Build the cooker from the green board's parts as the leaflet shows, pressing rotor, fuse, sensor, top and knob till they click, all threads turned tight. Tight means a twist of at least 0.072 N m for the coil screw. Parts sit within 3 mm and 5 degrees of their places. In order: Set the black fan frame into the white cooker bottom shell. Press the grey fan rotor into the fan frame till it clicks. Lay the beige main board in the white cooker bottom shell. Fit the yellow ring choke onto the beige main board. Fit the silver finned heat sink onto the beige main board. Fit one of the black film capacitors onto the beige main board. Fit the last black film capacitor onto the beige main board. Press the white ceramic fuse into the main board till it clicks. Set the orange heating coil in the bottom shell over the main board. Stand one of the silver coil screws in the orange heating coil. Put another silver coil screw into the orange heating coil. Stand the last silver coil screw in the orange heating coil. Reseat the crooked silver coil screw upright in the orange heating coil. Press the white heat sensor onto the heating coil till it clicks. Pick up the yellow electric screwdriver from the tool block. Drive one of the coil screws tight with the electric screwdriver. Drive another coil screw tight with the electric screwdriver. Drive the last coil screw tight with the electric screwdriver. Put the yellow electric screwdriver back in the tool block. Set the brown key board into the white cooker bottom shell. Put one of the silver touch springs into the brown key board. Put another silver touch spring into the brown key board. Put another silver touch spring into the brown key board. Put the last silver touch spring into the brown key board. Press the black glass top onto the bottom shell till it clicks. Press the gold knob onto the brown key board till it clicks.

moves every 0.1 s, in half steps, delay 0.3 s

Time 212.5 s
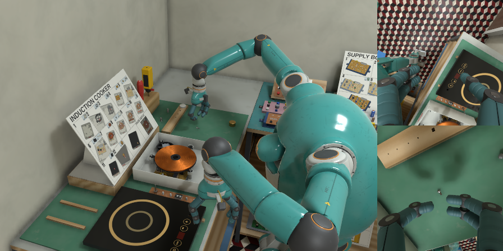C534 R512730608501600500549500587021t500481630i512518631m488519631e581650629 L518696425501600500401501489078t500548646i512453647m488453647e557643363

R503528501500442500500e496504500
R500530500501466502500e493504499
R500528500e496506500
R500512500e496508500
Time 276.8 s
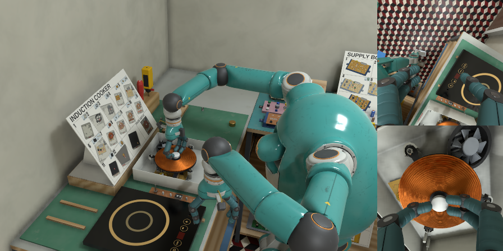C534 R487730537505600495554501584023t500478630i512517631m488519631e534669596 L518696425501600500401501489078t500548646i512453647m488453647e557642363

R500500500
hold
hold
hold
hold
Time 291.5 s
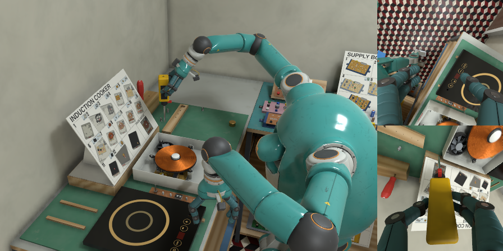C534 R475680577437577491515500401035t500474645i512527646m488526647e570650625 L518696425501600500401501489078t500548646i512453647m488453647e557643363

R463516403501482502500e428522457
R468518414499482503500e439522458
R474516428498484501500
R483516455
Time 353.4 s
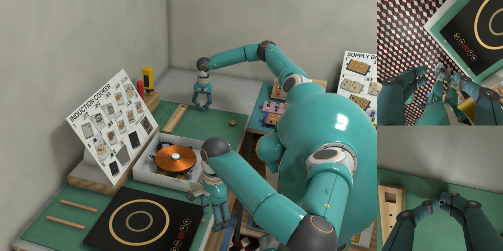C534 R518738649500600500600500493000t500490645i512508646m488507646e588656631 L517696425500600500457499590051t500535645i512467646m488466646e557644363

R500432454499470498500
R500470418500442500500
R502492397500430500500
R502498391499426498500
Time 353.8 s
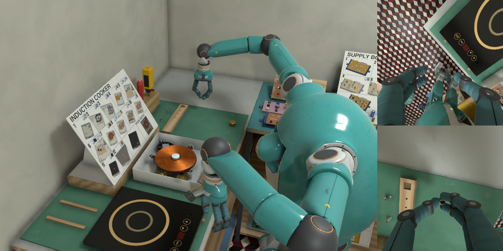C534 R518721647500600500600500497000t500491645i512508646m488507646e591650631 L517696425500600501457499590051t500535645i512467646m488466646e557644363

R501500389499426498500
R499500390500426500500
R502500391500426500500
R502500391499426498500
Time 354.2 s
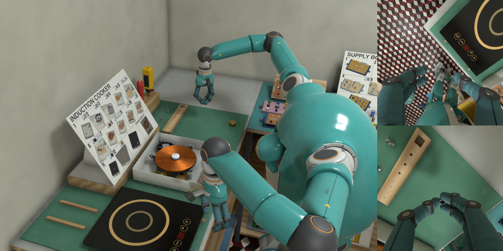C534 R519719622500600500585500553000t500491645i512508646m488507646e592647631 L517696425500600500457500590051t500535645i512467646m488466646e557644363

R502500391499426498500e460526497
R499500390500426500500e452526494
R500500392500426500500
R500498392500428500500
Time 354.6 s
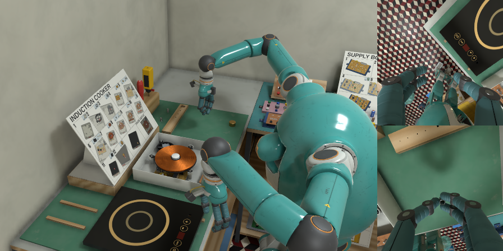C534 R519719598500600500544500590000t500491645i512508646m488507646e586651630 L517696425500600500457499590051t500535645i512467646m488466646e557644363

R502500391499428498500
R499500390497426499500
R499500390497426499500
R502500391500426500500
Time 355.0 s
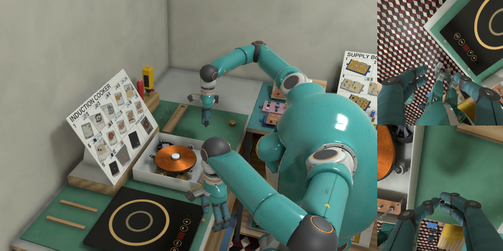C534 R519719577500600501497499600000t500491645i512508646m488507646e577657628 L517696425500600500457499590051t500535645i512467646m488466646e557644363

R500498392500426500500
R500498392500428500500
R499500390500428500500e416518425
R499500390498426501500
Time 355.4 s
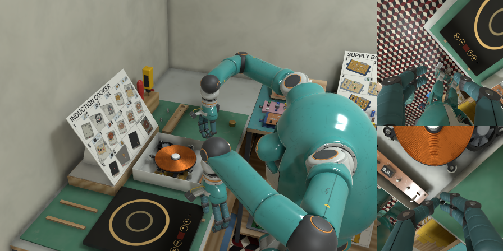C534 R520719553500600500444500583000t500491645i512508646m488507646e559666620 L517696425500600500457500590051t500535645i512467646m488466646e557644363

R500498392498428501500
R500502398500432500500
R499516420500446500500
R501530445500462500500
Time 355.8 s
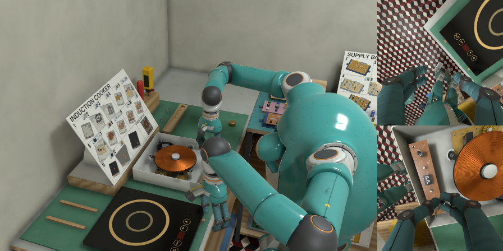C534 R520718529500600500409500541000t500491645i512508646m488507646e541670604 L517696425500600500457499590051t500535645i512467646m488466646e557644363

R502532473498480501500
R501526493
R500516500
R500508500
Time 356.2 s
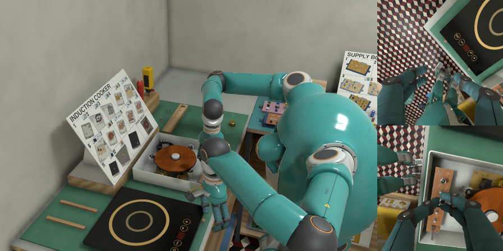C534 R520722514500600501400500506000t500491645i512508646m488507646e531674589 L517696425500600500457500590051t500535645i512467646m488466646e557644363

hold
hold
hold
hold
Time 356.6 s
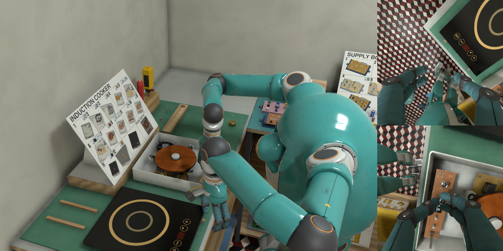C534 R520725514500600500400500506000t500491645i512508646m488507646e531676588 L517696425500600501457499590051t500535645i512467646m488466646e557644363

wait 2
R501502502501500497500
R501504502500500496500
R501506502
R500508500
R500512500
R500512500
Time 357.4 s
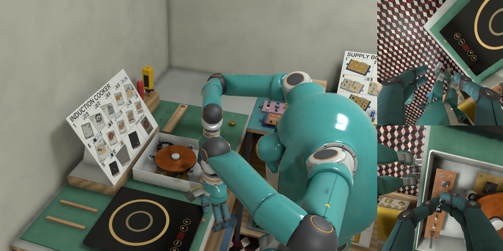C534 R520726514501600500400501506000t500491645i512508646m488507646e531676588 L517696425500600501457499590051t500535645i512467646m488466646e557644363

R500510500
R500510500
R500510500
R500508500
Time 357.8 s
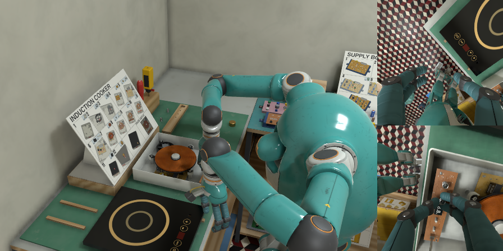C534 R520728514502600500400502506000t500491645i512508646m488507646e531678588 L517696425500600501457499590051t500535645i512467646m488466646e557644363

hold
R500502500
hold
hold
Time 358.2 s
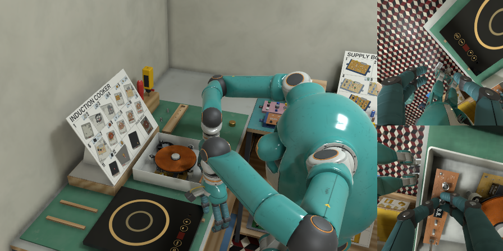C534 R520730514502600500400502506000t500491645i512508646m488507646e532679588 L517696425500600501457499590051t500535645i512467646m488466646e557644363

Rt500502499i500498500m500499500
Rt500498500i500502500m500503500
Rt500493500i500507500m500508500
Rt500492500i500509500m500510500
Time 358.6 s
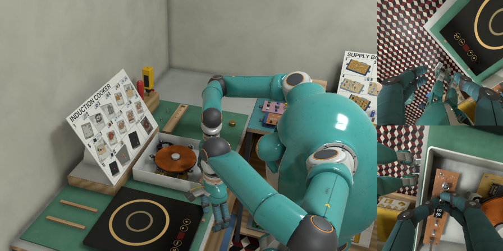C534 R520730514502600500400502506000t500491645i512508646m488507646e532679588 L517696425500600501457499590051t500535645i512467646m488466646e557644363

Rt500493500i500509500m500510501
Ri500505501m500505501
Ri500502500
hold
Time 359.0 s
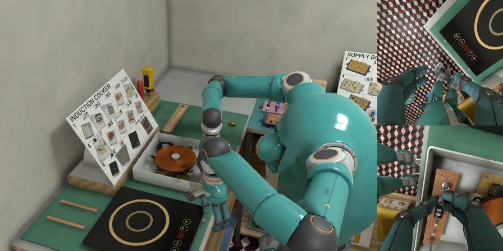C534 R520730514502600500400502506010t500486645i512513646m488513646e532679588 L517696425500600501457499590051t500535645i512467646m488466646e557644363

R500498500i500499500
R500494500
R497478503
R496454510
R485446532501514502500
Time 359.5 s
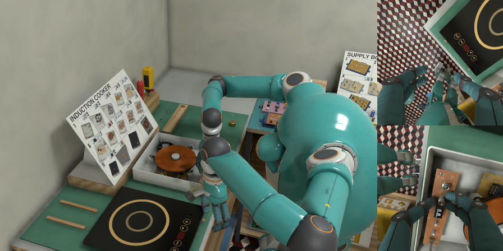C534 R520730514502600500400502506019t500482645i512518646m488518647e532679588 L517696425500600501457499590051t500535645i512467646m488466646e557644363

R471460564501540502500
R459478589501562502500
R452492603501572502500
R450498608501572502500
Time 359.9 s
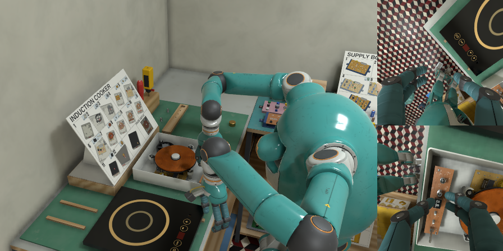C534 R519722517501600500400501510018t500482645i512517647m488518647e532674591 L517696425500600501457499590051t500535645i512467646m488466646e557644363

R449500610503572503500
R448498609503570503500
R448498609502570504500
R448500609500570504500
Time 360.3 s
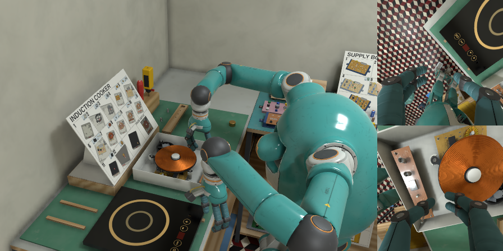C534 R509719538500600500417500556018t500482645i512517647m488518647e542670605 L517696425500600501457499590051t500535645i512467646m488466646e557644363

R448500609500570504500
R448500609502568504500
R448498609502570504500
R448498609500570504500
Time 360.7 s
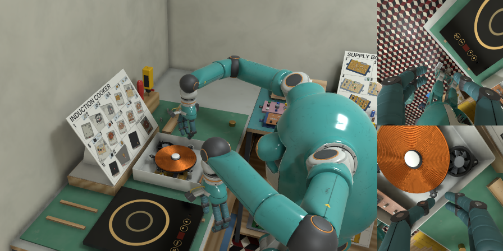C534 R497719561498600502457498590018t500482645i512517647m488518647e551668614 L517696425500600501457499590051t500535645i512467646m488466646e557644363

R448500609500570506500
R449500610500570506500
R448500609500570506500
R451506605500570506500
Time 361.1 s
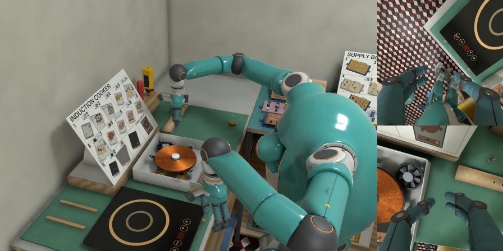C534 R486719585498600503508497600018t500482645i512517647m488518647e555666617 L517696425500600501457499590051t500535645i512467646m488466646e557644363

R454516597500570504500
R463530576500554504500
R476550545
R487554521501506502500
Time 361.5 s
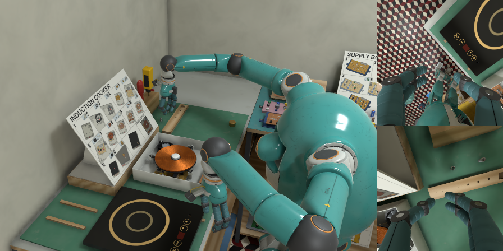C534 R475720608496600505557498582018t500482645i512517647m488518647e552666616 L517696425500600501457499590051t500535645i512467646m488466646e557644363

R496538506
R498518501
R499510498
R499506498
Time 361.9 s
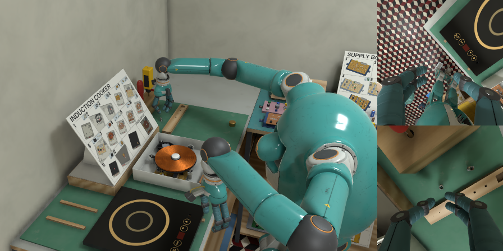C534 R470729620496600505576500566018t500482645i512517647m488518647e547670611 L517696425500600500457499590051t500535645i512467646m488466646e557644363

hold
hold
hold
hold
